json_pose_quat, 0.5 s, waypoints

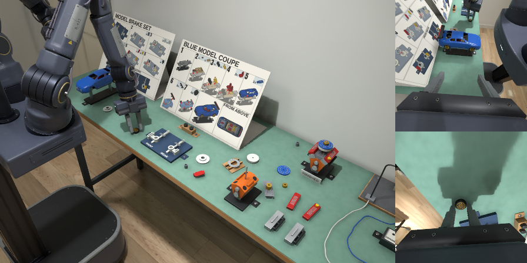R 312 -277 22, -8 -25 -97, 95 -30 0, 27. L 371 249 166, -1 -71 -71, -100 1 0, 80. Base. Camera -296 -1135 807, 59 52 -62, 67 -75 1
{"right": {"position": [0.312, -0.277, 0.022], "rotation": [0.078, 0.800, 0.585, -0.106], "gripper": 0.027}, "left": {"position": [0.371, 0.249, 0.166], "rotation": [0.273, 0.649, -0.658, 0.268], "gripper": 0.080}, "base": [0.000, 0.000, 0.000]}

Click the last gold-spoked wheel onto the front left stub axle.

{"right": {"position": [0.317, -0.223, 0.140], "rotation": [-0.082, 0.771, 0.624, 0.094], "gripper": 0.016}, "left": {"position": [0.370, 0.249, 0.166]}}
